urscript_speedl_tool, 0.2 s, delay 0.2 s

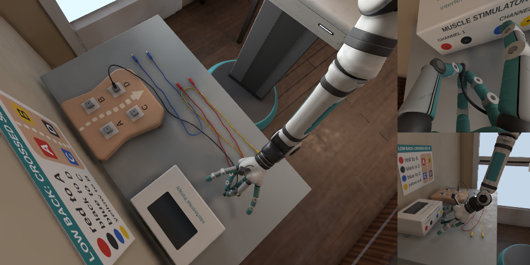R 192 743 15, -56 62 -55, 25 76 60, 6, tips 0 -18 146, 90 -29 145, 5 5 147, -7 4 146, -90 -29 144. Base. Camera 804, 11 95 28, 99 -11 0

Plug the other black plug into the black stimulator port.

speedl(in_tool([0.018, -0.005, 0.081, 0.33, 0.05, 0.38]), a=5)
rq_move(255)
set_thumb([0.000, 0.000, 0.000])
set_index([0.000, 0.000, 0.000])
set_middle([0.000, 0.000, 0.000])
set_ring([0.000, 0.000, 0.000])
set_little([0.000, 0.000, 0.000])
set_base([0.000, 0.000, 0.00])
